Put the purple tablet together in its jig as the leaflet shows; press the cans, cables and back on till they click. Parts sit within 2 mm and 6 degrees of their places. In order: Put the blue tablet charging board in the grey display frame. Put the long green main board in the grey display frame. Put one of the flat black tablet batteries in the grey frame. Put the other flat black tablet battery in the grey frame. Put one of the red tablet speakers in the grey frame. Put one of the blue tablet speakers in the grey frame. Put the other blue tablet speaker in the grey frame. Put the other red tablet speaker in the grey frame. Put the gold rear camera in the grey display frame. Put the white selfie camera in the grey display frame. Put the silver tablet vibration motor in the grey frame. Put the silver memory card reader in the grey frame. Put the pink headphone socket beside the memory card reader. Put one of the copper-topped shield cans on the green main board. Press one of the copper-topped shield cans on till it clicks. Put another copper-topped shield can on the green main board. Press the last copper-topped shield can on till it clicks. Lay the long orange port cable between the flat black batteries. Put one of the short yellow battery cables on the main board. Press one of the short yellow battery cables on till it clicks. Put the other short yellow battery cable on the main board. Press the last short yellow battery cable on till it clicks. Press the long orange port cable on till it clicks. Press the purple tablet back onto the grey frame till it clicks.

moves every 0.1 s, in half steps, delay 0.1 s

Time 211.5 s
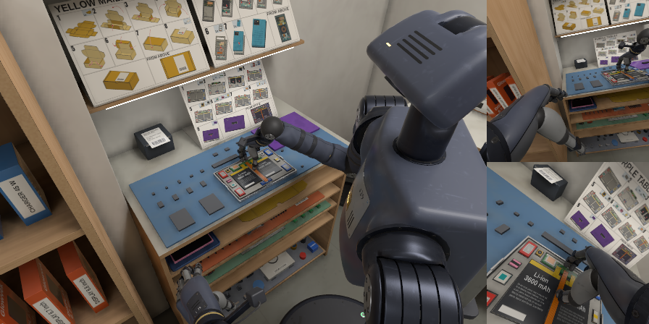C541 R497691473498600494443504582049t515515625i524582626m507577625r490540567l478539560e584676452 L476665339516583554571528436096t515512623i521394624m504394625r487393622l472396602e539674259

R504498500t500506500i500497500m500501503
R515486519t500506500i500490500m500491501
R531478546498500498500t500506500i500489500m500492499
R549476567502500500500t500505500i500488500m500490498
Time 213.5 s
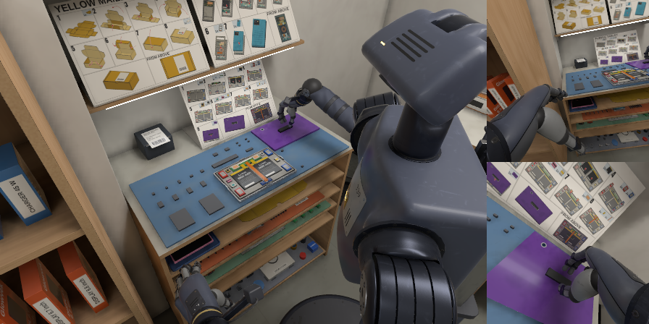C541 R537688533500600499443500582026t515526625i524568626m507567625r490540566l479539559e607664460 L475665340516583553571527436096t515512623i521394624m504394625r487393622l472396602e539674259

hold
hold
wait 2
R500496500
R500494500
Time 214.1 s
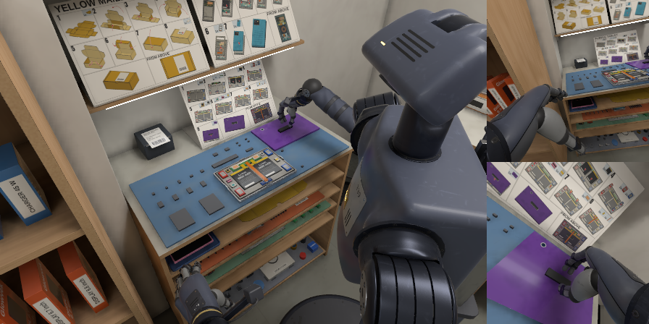C541 R537688533500600500443500582026t515526625i524568626m507567625r490540566l479539559e607664460 L475665340516583553571527436096t515512623i521394624m504394625r487393622l472396602e539674259

hold
R500498498
hold
R500500500
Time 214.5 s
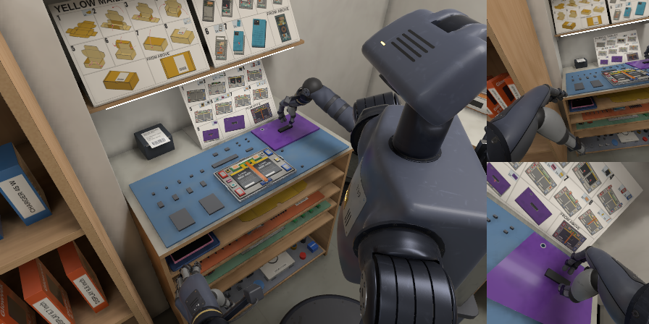C541 R537687532500600500443500582026t515526625i524568626m507567625r490540566l479539559e607664460 L475665340516583553571527436096t515512623i521394624m504394625r487393622l472396602e539674259

hold
Rt499496500i499505501m499496498
Rt499484502i497515502m498484486
Rt500475501i495528501m499477469
Rt500468498i495528498m501481456
Rt501476497i495522496m501493466
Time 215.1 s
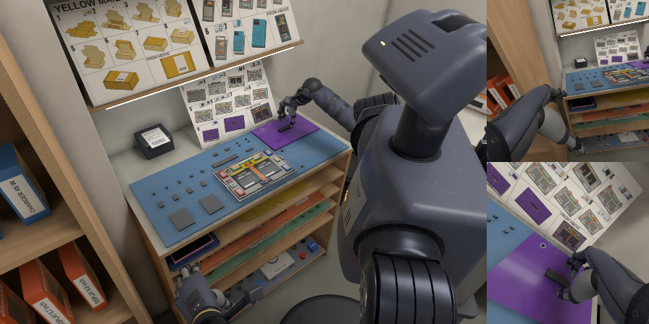C541 R537687532500600500443500582040t514513626i521583628m505551610r490540566l479539559e607664460 L475665340516583553571527436096t515512623i521394624m504394625r487393622l472396602e539674259

Ri496511496m501498483
Rt500494498m500500495
Rm500500497
hold
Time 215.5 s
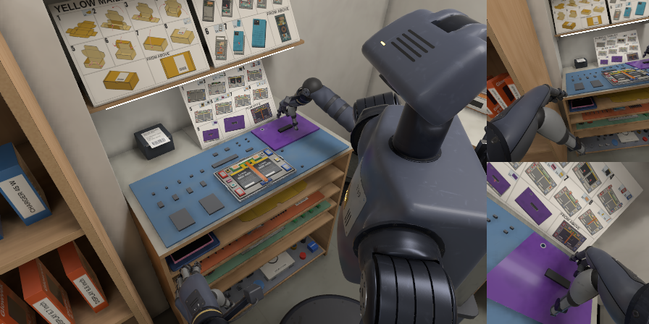C541 R537687532500600500443500582068t515489623i516602625m506543577r490540566l479539559e607664460 L475665340516583553571527436096t515512623i521394624m504394625r487393622l472396602e539674259

Rt500499500
R498500494
R491498483t500502501i499500500
R486496473t500516501i499492500e504502496
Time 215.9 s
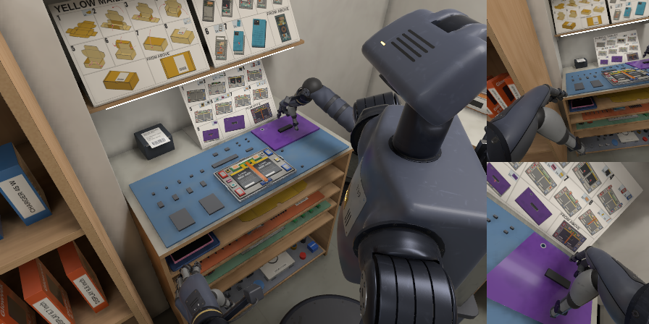C541 R537687532500600500443500582070t515487623i516602625m506543574r490540566l479539559e607664460 L475665340516583553571527436096t515512623i521394624m504394625r487393622l472396602e539674259

R482494465t500512501i500489500e504502494
R479496461t500511500i500489497
R479496461t500507497i500489489
R479498463t501511490i501488482
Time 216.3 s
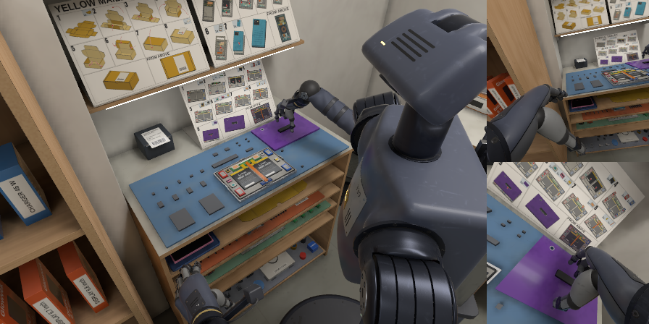C541 R533686524500600500443500582049t515501624i515588624m506543574r490540566l479539559e607665458 L475665340516583553571527436096t515512623i521394624m504394625r487393622l472396602e539674259

R479498463t501513483i501490485
R481500463i501492492
R479502461t500509491i500497499
R479502461t500503497i501497500
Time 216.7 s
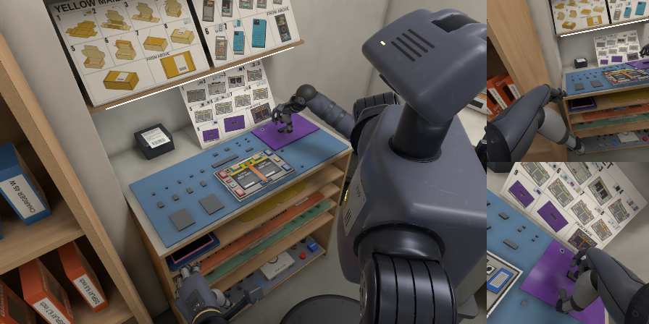C541 R529686516500600500443500582028t516516608i516575607m506543574r490540566l479539559e606667456 L475665340516583553571527436096t515512623i521394624m504394625r487393622l472396602e539674259

R479504461t500504499i500498500
R481506463t500501499
R481508463t500503499i500496499m500500498r500500498l500500499
R479508461500500498500t500499500i500499500m501500500r500500501l500500501
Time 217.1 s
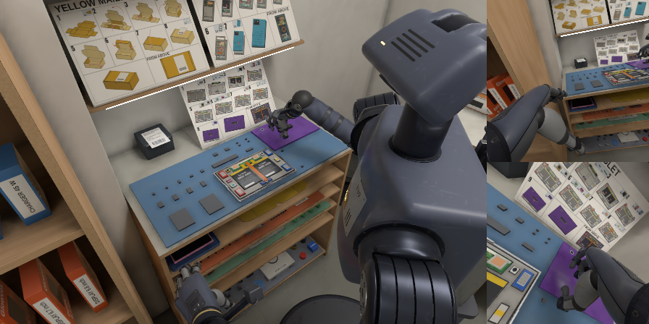C541 R524687507500600500443500582023t516520606i517573607m506543574r490540566l479539559e605670453 L475665340516583553571527436096t515512623i521394624m504394625r487393622l472396602e539674259

R479510463t500502500i500497499m500500499r500500499l500500499
R479512463t501500501i500502501m500500501r500500501l500500501
R479512463
R482510467
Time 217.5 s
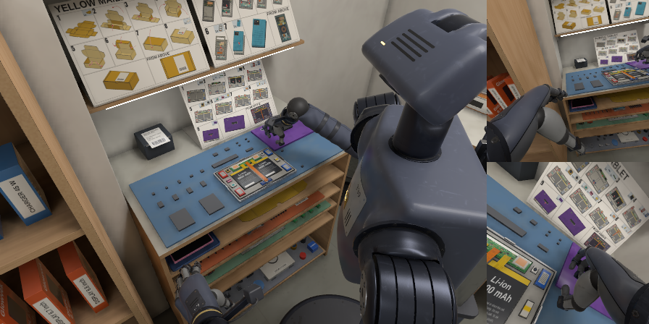C541 R520689500501600500443500582021t516521606i517570607m506543573r490540565l479539559e603671452 L475665340516583553571527436096t515512623i521394624m504394625r487393622l472396602e539674259

R488508475
R493506482
R495504490
R498502496
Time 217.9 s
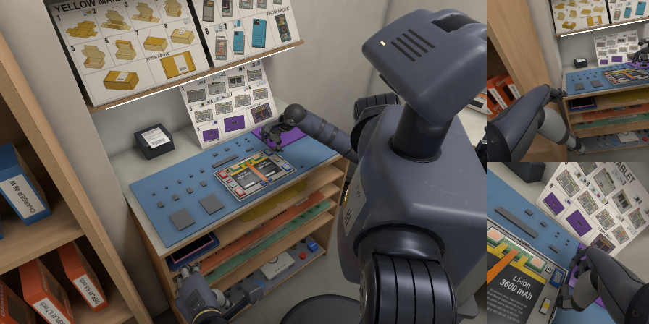C541 R517691494500600500443500582022t517521607i517573608m506543574r490540566l479539560e602673449 L475665340516583553571527436096t515512623i521394624m504394625r487393622l472396602e539674259

hold
hold
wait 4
R500484500
R500472500
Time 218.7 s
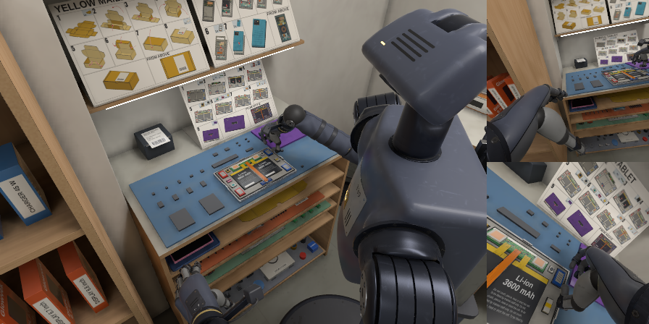C541 R517690494501600500443500582022t517521607i517573608m506543574r490540566l479539560e601673450 L475665340516583553571527436096t515512623i521394624m504394625r487393622l472396602e539674259

R500480500
R500494498
hold
hold
Rt499500500
